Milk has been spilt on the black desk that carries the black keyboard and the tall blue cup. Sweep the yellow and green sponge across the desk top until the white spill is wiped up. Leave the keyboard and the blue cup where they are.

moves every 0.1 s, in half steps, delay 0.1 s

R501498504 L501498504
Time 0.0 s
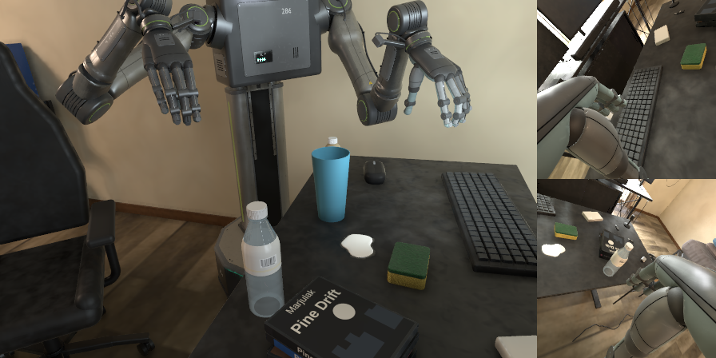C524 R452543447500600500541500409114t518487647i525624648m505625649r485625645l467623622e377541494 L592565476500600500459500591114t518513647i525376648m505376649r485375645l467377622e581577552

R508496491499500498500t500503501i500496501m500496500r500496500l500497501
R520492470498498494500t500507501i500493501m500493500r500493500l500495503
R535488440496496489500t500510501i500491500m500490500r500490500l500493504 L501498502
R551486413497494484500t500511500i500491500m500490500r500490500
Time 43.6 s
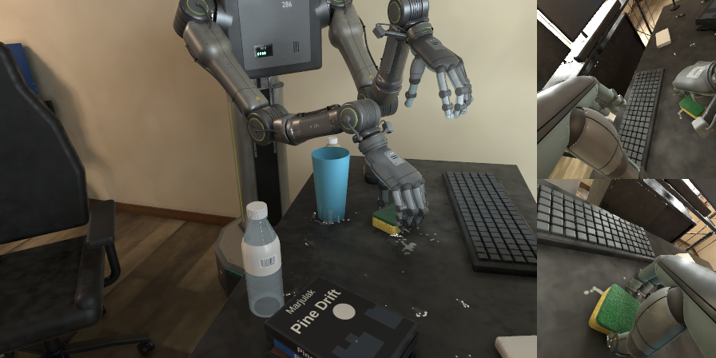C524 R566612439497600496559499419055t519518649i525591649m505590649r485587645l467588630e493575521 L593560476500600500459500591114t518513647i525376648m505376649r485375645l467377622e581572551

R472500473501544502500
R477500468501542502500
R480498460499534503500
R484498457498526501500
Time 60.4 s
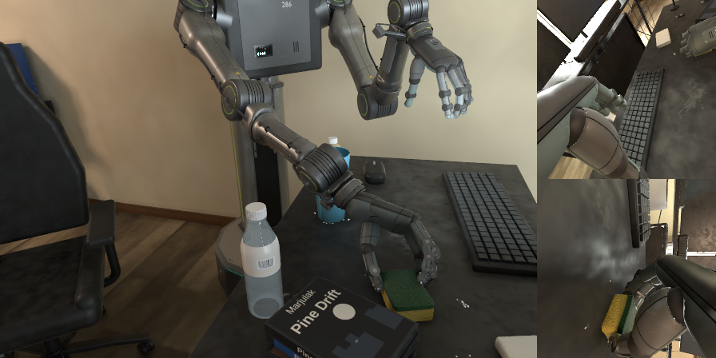C524 R550612384501570428600500502054t517518648i525589650m505589649r486583644l467586630e481549489 L592560476500600500459500591114t518513647i525376648m505376649r485375645l467377622e580572551

R499454515500508500500
R497446511499508498500
R499456509
hold
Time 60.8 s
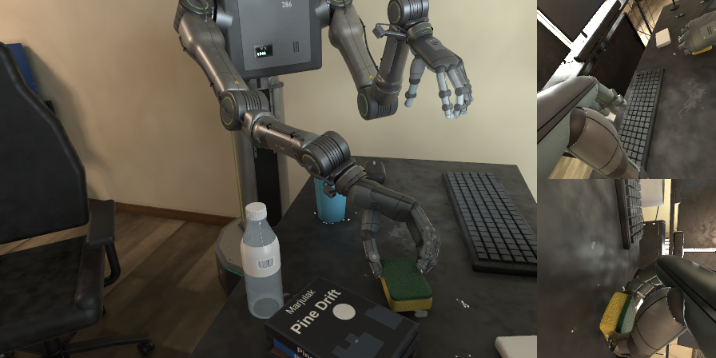C524 R550607386499570429600500498054t518518649i525590650m505589649r486583644l467586630e479556492 L592560476500600500459500591114t518513647i525376648m505376649r485375645l467377622e580572551

hold
hold
hold
hold
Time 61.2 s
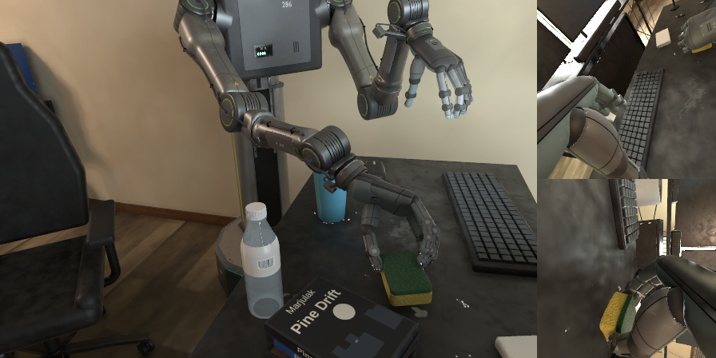C524 R550604386498570429600500497054t518518649i525590650m505589649r486583644l467586630e478558493 L592560476500600500459500591114t518513647i525376648m505376649r485375645l467377622e580572551

hold
R497496505
hold
hold
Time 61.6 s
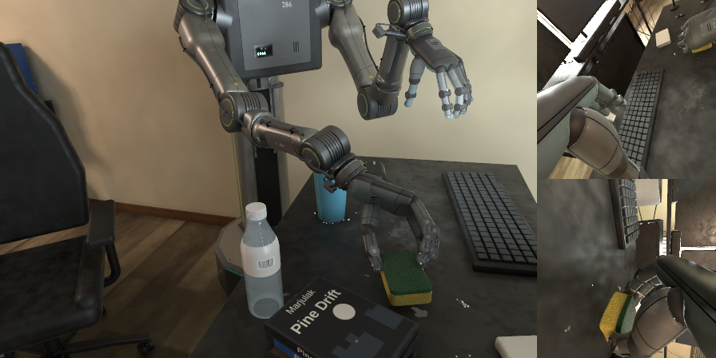C524 R550604386498570429600500497054t518518649i525590650m505589649r486583644l467586630e478558493 L592560476500600500459500591114t518513647i525376648m505376649r485375645l467377622e580572551

hold
R506490504500508500500
R515484506500518500500
R527478506501528502500
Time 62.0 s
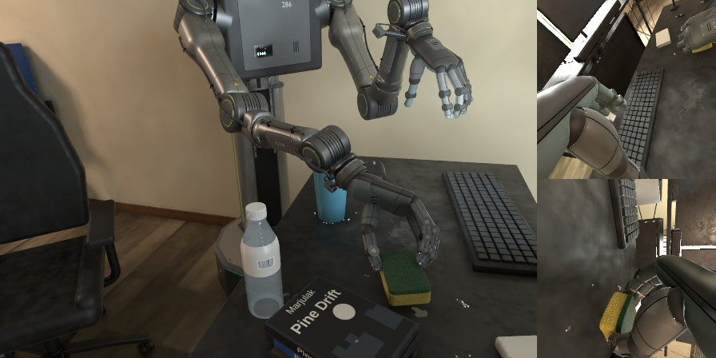C524 R550604386497570429600500495054t518518649i525590650m505589649r486583644l467586630e478558493 L592560476500600500459500591114t518513647i525376648m505376649r485375645l467377622e580572551

R534474506499536503500
R537472509499542503500
R537472511498544501500
R538478519498542501500
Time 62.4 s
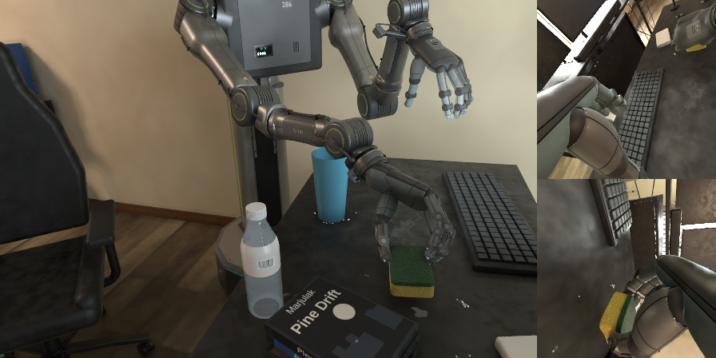C524 R555600387482570431597501475054t518518649i525590650m505589649r486583644l467586630e486555495 L592560476500600500459500591114t518513647i525376648m505376649r485375645l467377622e580572551

R539482527498540501500
R539494548498536501500
R539506567498530501500
R535520579498526501500
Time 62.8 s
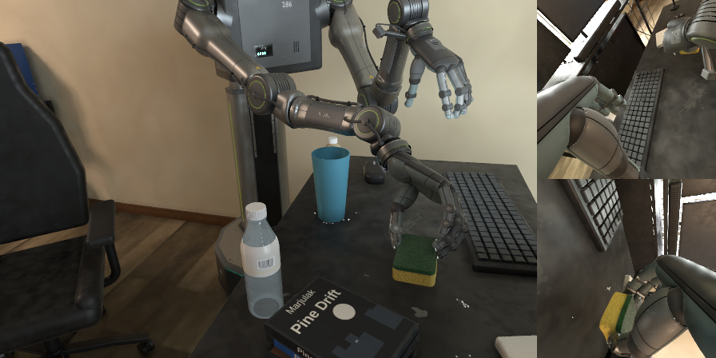C524 R561599391467570437589501454054t518518649i525590650m505589649r486583644l467586630e497548498 L593560476500600500459500591114t518513647i525376648m505376649r485375645l467377622e580572551

R528528579498522501500
R520538565498518501500
R511544547
R503546528500508500500
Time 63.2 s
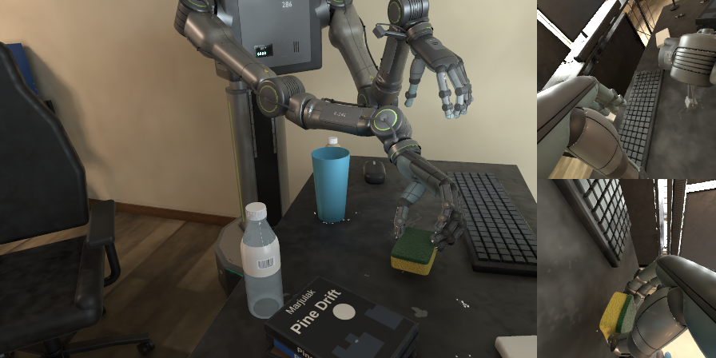C524 R565603402460570441583500444054t518518649i525590650m505589649r486583644l467586630e503552506 L593560476500600500459500591114t518513647i525376648m505376649r485375645l467377622e580572551

R497542516
R497528509
hold
hold
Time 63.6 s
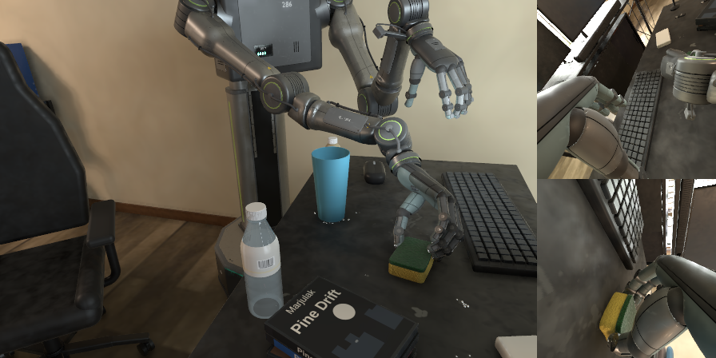C524 R566611405458570442581500441054t518518649i525590650m505589649r486583644l467586630e506550507 L593560476500600500459500591114t518513647i525376648m505376649r485375645l467377622e580572551

hold
hold
hold
hold
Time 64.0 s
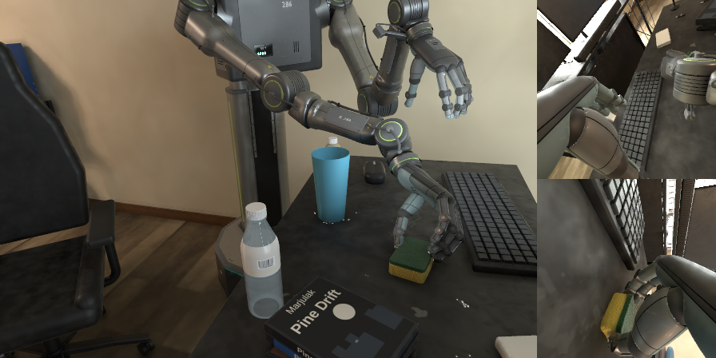C524 R566612405458570442581500441054t518518649i525590650m505589649r486583644l467586630e507549507 L593560476500600500459500591114t518513647i525376648m505376649r485375645l467377622e580572551

R491494505
hold
hold
R491496505
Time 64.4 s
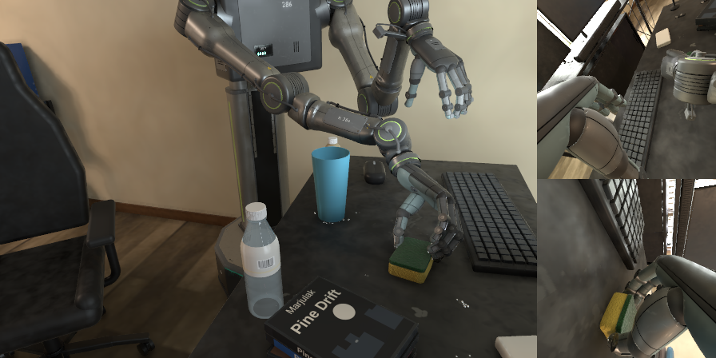C524 R566611405458570442581500441054t518518649i525590650m505589649r486583644l467586630e506550507 L593560476500600500459500591114t518513647i525376648m505376649r485375645l467377622e580572551

hold
hold
R495496504
hold
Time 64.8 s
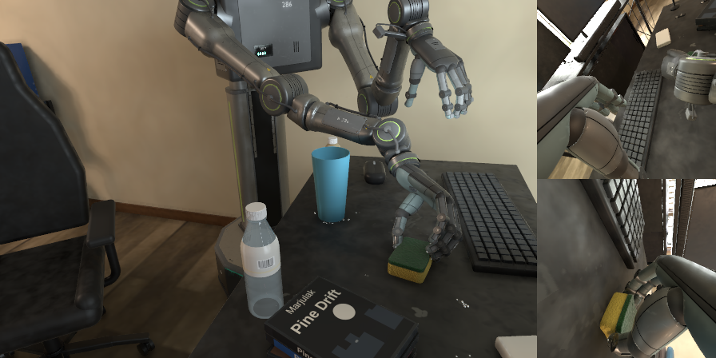C524 R566611406458570442581500441054t518518649i525590650m505589649r486583644l467586630e505551507 L593560476500600500459500591114t518513647i525376648m505376649r485375645l467377622e580572551

Rt500500499i500502500m500503500r499505501l500505501
Rt500492500i500511500m500512500r499516501l500512501
Rt500486500i500517500m500518500r500524500l501520499
Rt500486500i500515500m500515500r500520499l500519497
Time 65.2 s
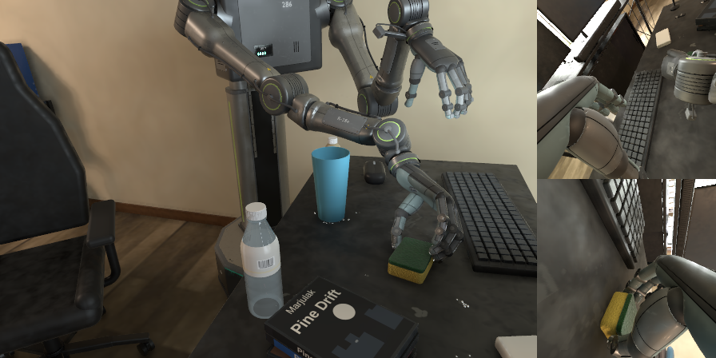C524 R566611405458570442581500441066t518514648i525597650m505597649r485594646l467595631e506551507 L593560476500600500459500591114t518513647i525376648m505376649r485375645l467377622e580572551

Rt500492499i500508499
hold
hold
R495494504
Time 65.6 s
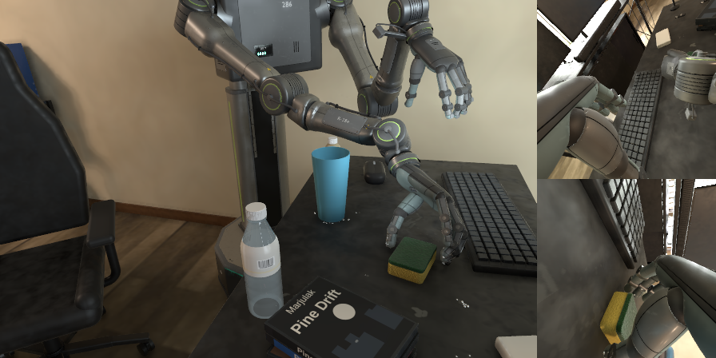C524 R566611405458570442581500441087t518503648i525608649m505608649r485609644l467611628e506551507 L593560476500600500459500591114t518513647i525376648m505376649r485375645l467377622e580572551

R495478504
R495460504
R496434506
R494416506
